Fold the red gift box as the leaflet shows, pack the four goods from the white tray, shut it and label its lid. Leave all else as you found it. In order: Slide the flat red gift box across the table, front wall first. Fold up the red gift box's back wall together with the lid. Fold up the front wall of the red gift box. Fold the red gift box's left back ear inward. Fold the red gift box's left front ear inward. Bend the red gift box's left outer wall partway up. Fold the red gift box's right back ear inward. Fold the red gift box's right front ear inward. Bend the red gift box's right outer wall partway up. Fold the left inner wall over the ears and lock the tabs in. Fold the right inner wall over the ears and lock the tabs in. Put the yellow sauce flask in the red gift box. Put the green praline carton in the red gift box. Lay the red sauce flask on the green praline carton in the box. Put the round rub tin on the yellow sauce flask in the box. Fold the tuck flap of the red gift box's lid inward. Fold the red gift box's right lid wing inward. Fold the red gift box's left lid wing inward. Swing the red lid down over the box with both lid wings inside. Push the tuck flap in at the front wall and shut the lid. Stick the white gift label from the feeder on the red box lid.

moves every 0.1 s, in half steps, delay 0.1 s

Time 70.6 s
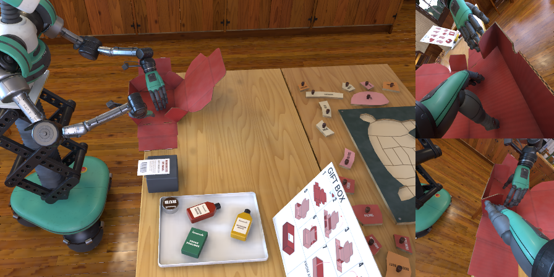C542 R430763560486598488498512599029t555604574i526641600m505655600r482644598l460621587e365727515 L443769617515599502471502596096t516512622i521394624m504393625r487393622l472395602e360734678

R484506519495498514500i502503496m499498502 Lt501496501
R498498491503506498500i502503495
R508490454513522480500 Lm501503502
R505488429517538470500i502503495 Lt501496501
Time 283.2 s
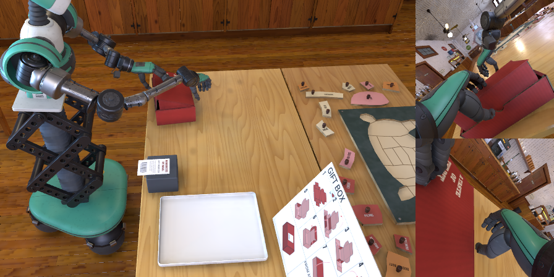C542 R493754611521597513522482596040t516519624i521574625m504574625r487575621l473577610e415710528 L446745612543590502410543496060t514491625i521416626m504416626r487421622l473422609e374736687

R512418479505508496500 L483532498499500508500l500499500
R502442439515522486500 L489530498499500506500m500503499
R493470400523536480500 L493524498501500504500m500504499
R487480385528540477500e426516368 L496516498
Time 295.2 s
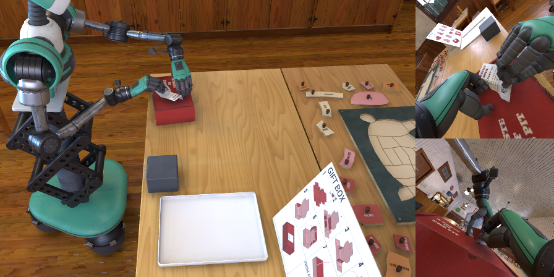C542 R452744605587547517546412509000t517544624i519555625m505551623r488547619l472553610e344754530 L471749608504600500473501596036t514479624i521428625m504428625r488427621l473425609e398713678

Rt499528485i500476488m500495498 Lt501495500i500501500m500501500
Rt499522489i501482491m500496498 Lt501490499i500503500m500502500
Rt499508497i500494497m500499499 Lt502488498i500504499m500503499
R506498501t499500500i497501500m500501500r500501500l500501500 Lt501490498
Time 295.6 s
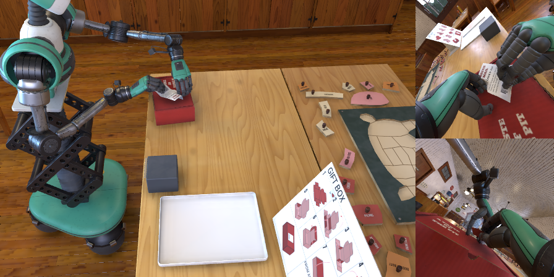C542 R452744605587547517546412509000t517544624i523555625m505551623r488547619l472553610e344754530 L471749608504600500473501596034t514478624i521429625m504429625r488427621l473425609e398713678

R506496501t499500500i495503501r500502500l500502500 Lt501498500i500502500m500501500
R506496501t500499499i498503500m500501500r500503500l500503500 L498514504t500503501i500500501m500499501
R504496502t500498499i499503500m500502500r500503500l500503500 Lt500505501i500499501m500498501
R504496502t500493500i500506500m500506501r499508501l500506500 Lt500506501i500498501
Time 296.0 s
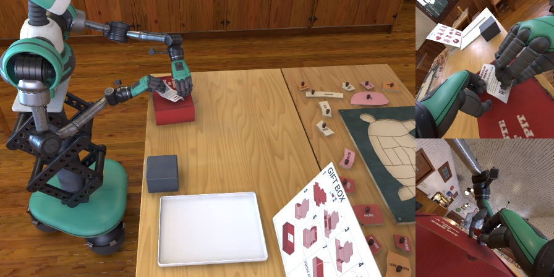C542 R453744605587547517546412509000t516542624i519557625m505553623r488549619l472555610e345754530 L472749607504600500473501596023t516469623i521431624m504431624r488427621l473425609e398714678

R504496499t499485500i501509500m500511501r500512501l500509500 Lt500506501
Rt499484500i501506500m499509501r500513502l500507500
R499498498t499487500i501502500m499506501l500507500 Lt500505501
R493500500t499492500i501500500 Lm500498500
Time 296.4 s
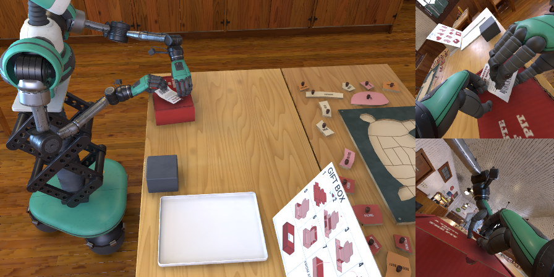C542 R454743605587547518546412510020t515529624i520565625m505563624r488561620l472563610e345754530 L471749607504600500473501596026t516472623i521431624m504430625r488427621l473425609e398714678

R490502500r500502500 Li500497501
R490502500t500499500r500501500 Lt500505501
R490500497t500502501
R490500497t500503501
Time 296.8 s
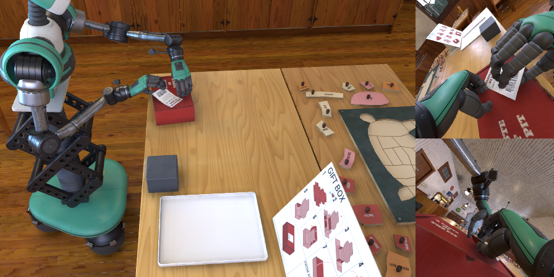C542 R452743605587547518546412510028t515522624i521565625m504565625r488566621l472568610e344754529 L471749607504600500473501596028t516473623i520431625m504428625r488427621l473425609e398714678

R485500496t500504501
R479498496t500504500
R476496495t500504500
R478496497t500503500
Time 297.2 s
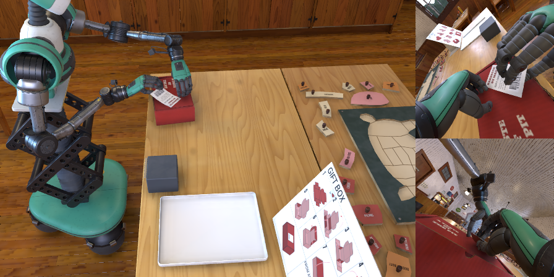C542 R448743604587547518546412510024t515526625i521565625m504565625r488566621l472568610e341753528 L471749607504600500473501596028t516473623i520431625m504428625r488427621l473425609e398714678

R487498500t500503500
hold
hold
hold
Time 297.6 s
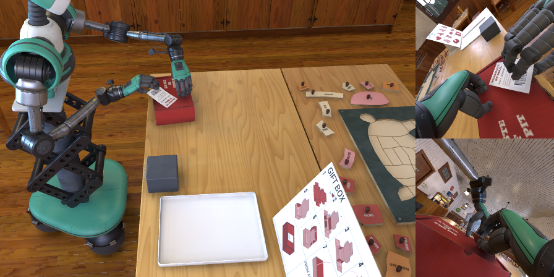C542 R445742604587547517546412510021t515529625i521565625m504565625r488566621l472568610e339752527 L471749608504600500473501596028t516473623i520431625m504428625r488427621l473425609e398714678

hold
Rt500499500
hold
hold
hold
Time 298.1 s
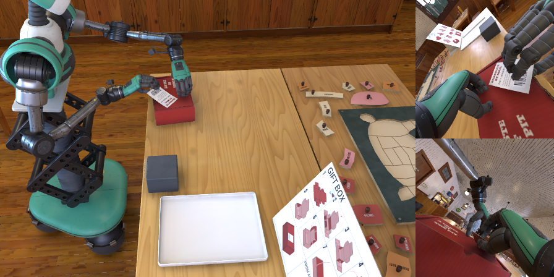C542 R445742604587547517546412510021t515529625i521565625m504565625r488566621l472568610e339753527 L471749607504600500473501596028t516473623i520431625m504428625r488427621l473425609e398714678

R490500503500502500500 L501490504
R480500503500504500500t500499499 L502468509
R478498497500506500500 L500458523t499503500
R479496488502506499500t500499500 L494468539m500500501
